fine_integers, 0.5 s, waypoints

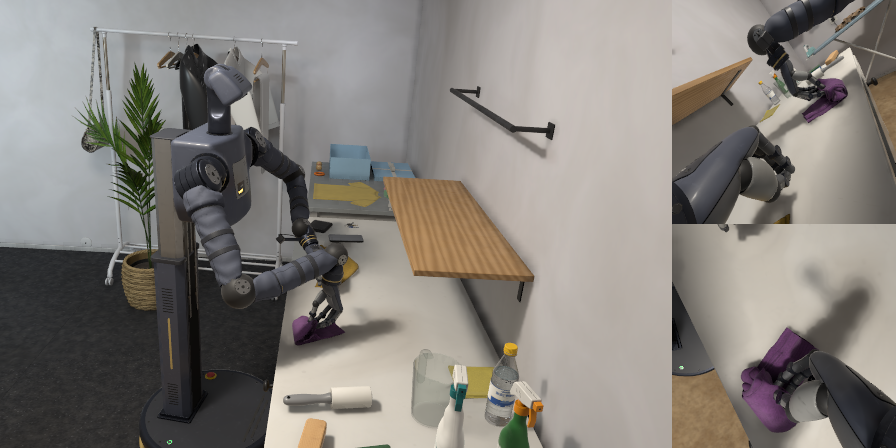R 408 -210 159, -53 -45 -72, 55 46 -69, 0, tips 19 46 122, 24 61 126, 4 59 125, -12 53 121, -27 54 109. L 382 57 158, 27 -29 -92, -62 68 -39, 0, tips 11 -42 122, 21 -48 125, 3 -51 126, -13 -51 122, -27 -53 109. Base. Camera 683 -1699 1042, -14 93 -35, 98 17 6
40826,-20979,15891,-11253,-24035,9706,0,1937,4574,12177,2406,6055,12640,377,5882,12529,-1220,5266,12120,-2723,5394,10931,38156,5694,15794,-10655,27433,-5633,0,1110,-4242,12167,2116,-4844,12502,337,-5086,12570,-1275,-5093,12187,-2743,-5309,10947,0,0,0

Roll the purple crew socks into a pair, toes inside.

41628,-20291,14214,-10543,-23520,10889,15,2142,7762,10183,1907,3448,11438,470,4697,12025,-1219,5250,12109,-2715,5389,10931,38134,5706,15757,-10646,27434,-5635,0,1132,-4320,12140,2094,-4734,12506,364,-4904,12471,-1274,-5100,12186,-2748,-5314,10946,7,-1,1
